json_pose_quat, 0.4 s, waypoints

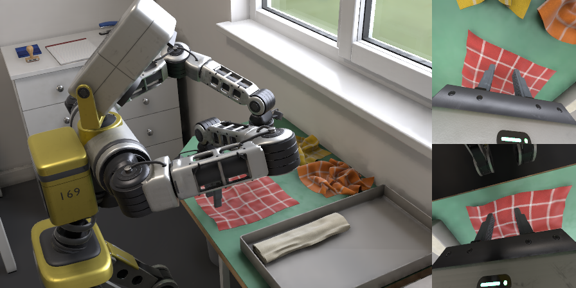R 301 -35 43, 0 0 -100, 1 100 0, 44. L 484 18 57, 0 0 -100, 19 -98 0, 38. Base. Camera -151 -1078 875, 35 79 -50, 90 -44 -5
{"right": {"position": [0.301, -0.035, 0.043], "rotation": [0.001, -0.004, -1.000, 0.001], "gripper": 0.044}, "left": {"position": [0.484, 0.018, 0.057], "rotation": [0.001, -0.995, -0.097, 0.001], "gripper": 0.038}, "base": [0.000, 0.000, 0.000]}

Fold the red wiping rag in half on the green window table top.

{"right": {"position": [0.307, -0.012, 0.040], "gripper": 0.040}, "left": {"position": [0.487, -0.002, 0.048], "rotation": [0.001, -1.000, -0.005, -0.002]}}
